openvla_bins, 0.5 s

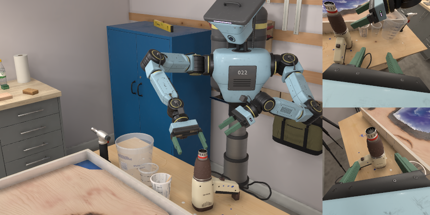R 124 162 1530, 31 77 -57, -94 14 -32, 100. L 271 93 1654, -82 57 -1, -22 -31 92, 60. Camera 889, -2 -94 -34

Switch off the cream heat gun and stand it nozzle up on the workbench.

done
